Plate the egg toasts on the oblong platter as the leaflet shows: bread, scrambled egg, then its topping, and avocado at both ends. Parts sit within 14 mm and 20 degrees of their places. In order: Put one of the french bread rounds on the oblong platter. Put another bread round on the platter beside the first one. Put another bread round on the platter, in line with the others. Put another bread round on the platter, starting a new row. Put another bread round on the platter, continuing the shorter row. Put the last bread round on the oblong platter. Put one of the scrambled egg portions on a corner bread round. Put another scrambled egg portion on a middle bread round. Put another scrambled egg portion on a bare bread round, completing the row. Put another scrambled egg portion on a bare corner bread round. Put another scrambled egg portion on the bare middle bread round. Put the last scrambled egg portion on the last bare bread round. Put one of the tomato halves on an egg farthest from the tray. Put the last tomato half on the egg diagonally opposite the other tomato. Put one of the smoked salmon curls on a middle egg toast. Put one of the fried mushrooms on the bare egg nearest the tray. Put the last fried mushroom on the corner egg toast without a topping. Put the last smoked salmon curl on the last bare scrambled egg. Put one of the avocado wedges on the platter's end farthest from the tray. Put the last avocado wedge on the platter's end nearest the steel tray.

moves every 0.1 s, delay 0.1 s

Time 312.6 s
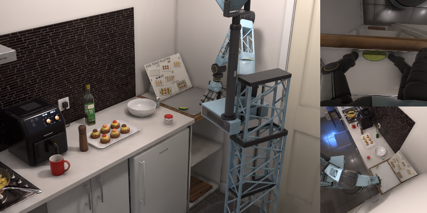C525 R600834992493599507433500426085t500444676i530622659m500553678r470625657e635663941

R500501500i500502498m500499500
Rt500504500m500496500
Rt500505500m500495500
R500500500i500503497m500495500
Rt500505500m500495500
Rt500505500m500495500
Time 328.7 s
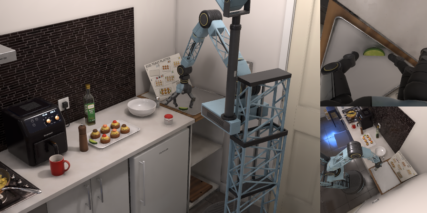C525 R543832970500600500402500519084t500445676i530624657m500553678r470625657e579661927

R500505500
R500504500
R500504500
R500503500
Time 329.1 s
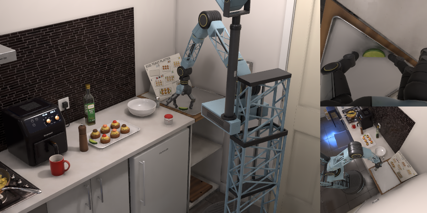C525 R543833970500600500402500519084t500445676i530624657m500553678r470625657e578662927

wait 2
Rt500502500m500498500
Rt500505500m500495500
hold
Rt500505500m500495500
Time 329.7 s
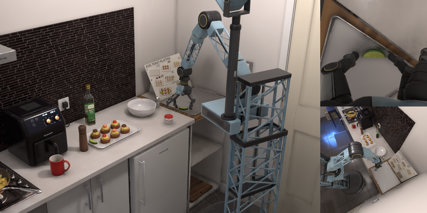C525 R543834970500600500402500520081t500446676i530624657m500551678r470625657e578663928

Rt500505500m500495500
Rt500505500m500495500
Rt500505500m500495500
Rt500505500m500495500
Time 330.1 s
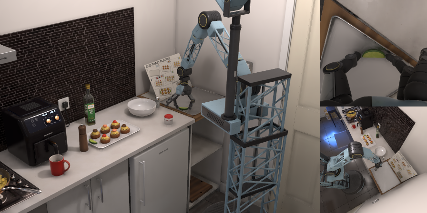C525 R543834970500600500402500519070t500452676i530624657m500545678r470625657e578663928

Rt500501500m500499500
Rt500502500i500496503m500495499r500496504
Ri500493506r500493506
Rt500503499i500493506r500493506
Rt500504500i500493505
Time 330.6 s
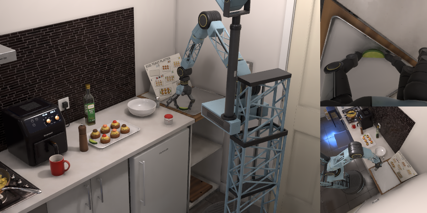C525 R543834970500600500402500519066t500454676i530620661m500543678r470621661e578663928

Ri500493505r500495504
Rr500495503
Ri500496503r500496503
R500497500m500495500r500497502
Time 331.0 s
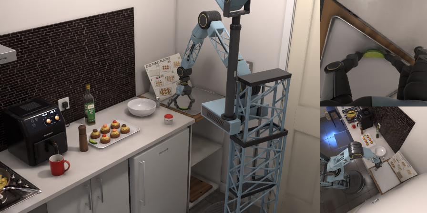C525 R543834970500600500402500519065t500454676i530613666m500543678r470614665e578663928

R500492500r500497502
R500488499
R501485499
R500482499500499500500
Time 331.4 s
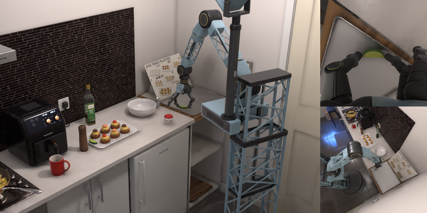C525 R543830969500600500402500519065t500455676i530611668m500543678r470611667e579661926

R500478499
R500474498500497500500
R500472496499495499500
R498470493499493499500
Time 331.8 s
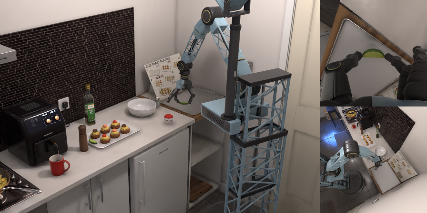C525 R543821969500600500401500516065t500455676i530611668m500543678r470611667e582655922

R496471489500491500500
R492478482500489500500
R486486477500487500500
R478492478500485500500
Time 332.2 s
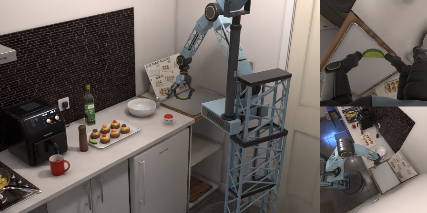C525 R541810963500600500400500502065t500455676i530611668m500543678r470611667e587647915

R474495479499483500500
R474496480499482499500
R474496481500481499500
R473496480500481500500
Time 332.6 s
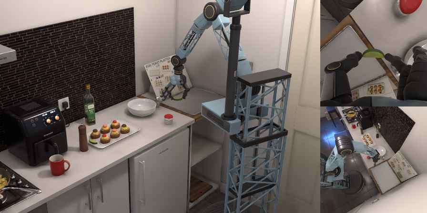C525 R530808954501600500403500477065t500455676i530611668m500543678r470611667e584646912

R473496479500481501500
R475497480500481500500
R475497479500480500500
R475497477499481500500
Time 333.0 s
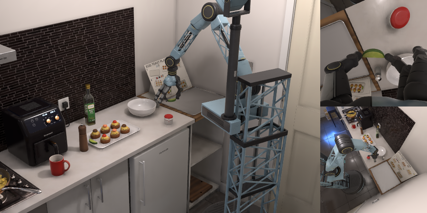C525 R519807946500600500413501451065t500455676i530611668m500543678r470611667e581646910

R476497477499481500500
R477498476500481500500
R477498476500481501500
R477498475500481501500
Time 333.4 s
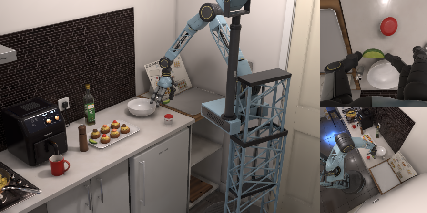C525 R509806936500600500430500428065t500455676i530611668m500543678r470611667e577647909

R478498476500481500500
R478499475500481500500
R477499475500481500500
R478499476500481500500
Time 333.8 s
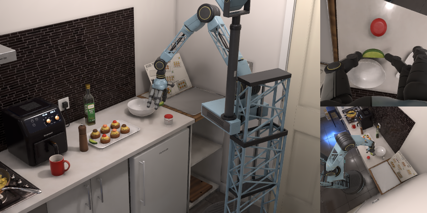C525 R500805926500600500453500412065t500455676i530611668m500543678r470611667e574648908

R477499476500481500500
R477500476500480500500
R477501475500481500500
R477502477500481501500
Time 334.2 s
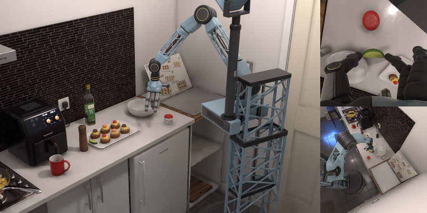C525 R490805916500600500480500402065t500455676i530611668m500543678r470611667e569650907

R476503477499481501500
R475504479500481500500
R474505480500481500500
R473508482500480500500
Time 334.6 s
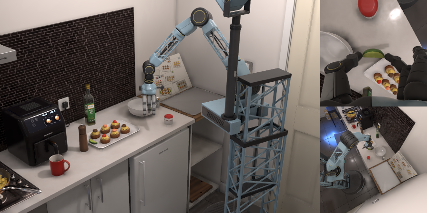C525 R480806907500600500507500400065t500455676i530611668m500543678r470611667e563655907

R473510486500481500500
R473514492500481501500
R473517496500481501500
R474520501500481500500
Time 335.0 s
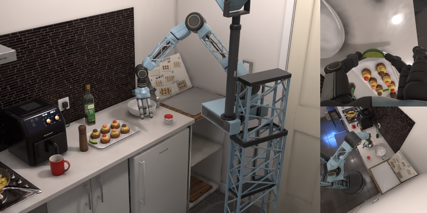C525 R467812902500600500538500408065t500455676i530611668m500543678r470611667e553666911

R475520504500482500500
R475520505500483501500
R475519504500484501500
R476517500501486501500
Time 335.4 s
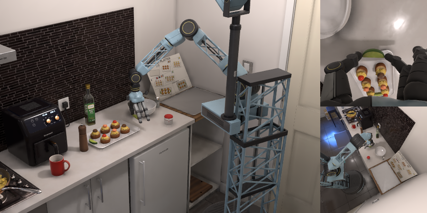C525 R458820903500600499558499419065t500455676i530611668m500543678r470611667e547675914

R476513495501489501500
R478510491500491501500
R481508490500493500500
R485509491500496500500
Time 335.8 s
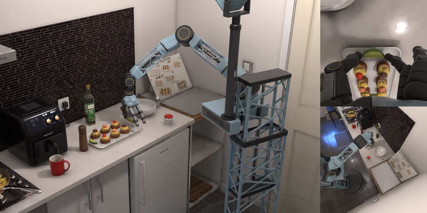C525 R448825901500600499571499429065t500455676i530611668m500543678r470611667e540685915

R487509492501497501500
R492510493
R495509496
R497508498
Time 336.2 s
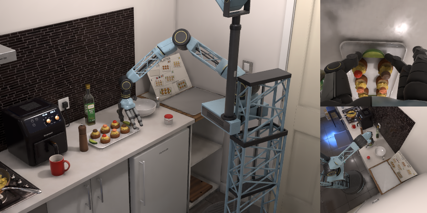C525 R443829898500600500573500432065t500455676i530611668m500543678r470611667e535691913

R499507499
R500504499
hold
hold
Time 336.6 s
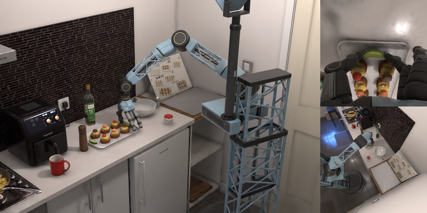C525 R443832897500600500573500432065t500455676i530611668m500543678r470611667e534693912

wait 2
R500501501
R500503501
R500504501
R500504500
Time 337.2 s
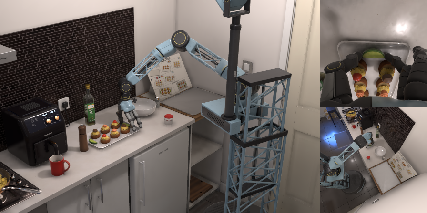C525 R442832898500600500573500432065t500455676i530611668m500543678r470611667e534693913

R500503500
R500503500
R500503501
R500499500
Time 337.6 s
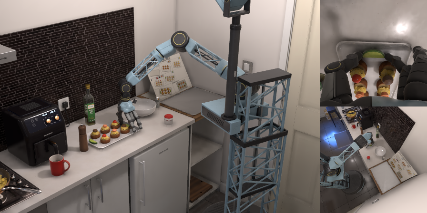C525 R442834898500600500573500432065t500455676i530611668m500543678r470611667e533694913

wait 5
Rt500502500m500497500
Rt500501500m500499500
Rt500499500m500501500
hold
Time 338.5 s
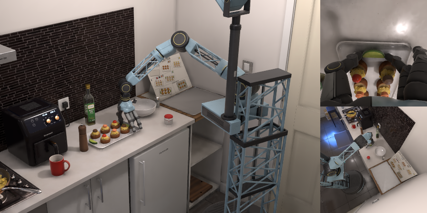C525 R442833898500600500573500432066t500454676i530611668m500543678r470611667e533694912

Rt500499500m500501500
Rt500498500m500501500
Rt500496500m500504500
Rt500495500i500505496m500505500r500505497
Rt500496500i500509493m500504500r500509493
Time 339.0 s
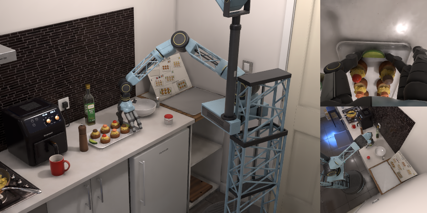C525 R442833898500600500573500432071t500452676i530611668m500546678r470611667e533694912

Rt500499500i500511492m500501500r500510492
R501494501t500497500i500509493m500503500r500508493
R501486500t500494500i500506495m500506500r500506495
R500476500t500493500m500507500
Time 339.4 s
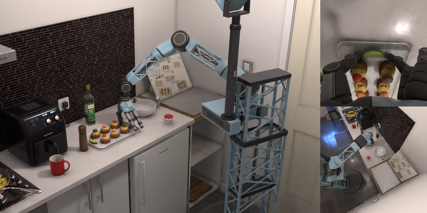C525 R442832898500600500573500432077t500449676i530622659m500549678r470621659e533693913

R501469499r500502498
R502460499i500501499r500501499
R505454498
R511451497
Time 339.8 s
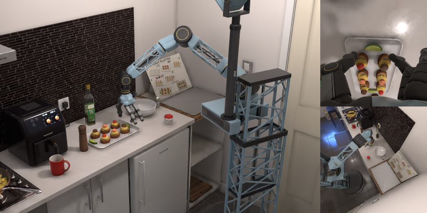C525 R443818897499600500573501432089t500443676i530624657m500555678r470624657e538685912

R518452495
R527458492499500499500
R534465491
R537474490
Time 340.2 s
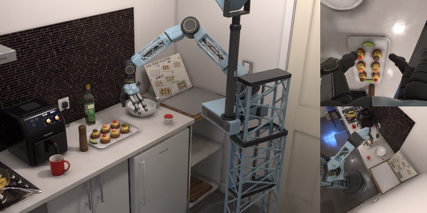C525 R452799895499600500573501432089t500443676i530624657m500555678r470624657e548671910

R537482490
R533489490
R528493492
R521495494
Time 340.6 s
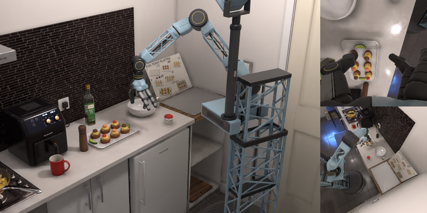C525 R466792891499600500573501432089t500443676i530624657m500555678r470624657e559658908

R515497496
R508499498
hold
hold
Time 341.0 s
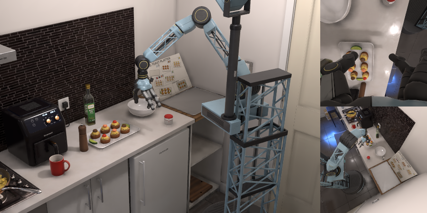C525 R471791889500600500573500432089t500443676i530624657m500555678r470624657e564654907

hold
hold
hold
hold
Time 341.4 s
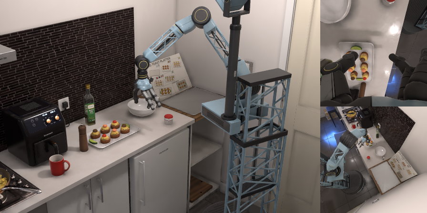C525 R471791889500600500573500432089t500443676i530624657m500555678r470624657e563654907

hold
hold
hold
hold
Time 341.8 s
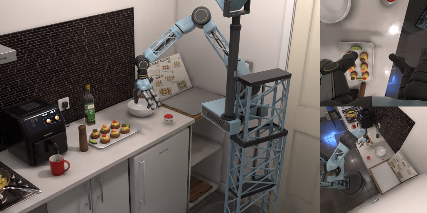C525 R471791889500600500573500432089t500443676i530624657m500555678r470624657e563654907

done
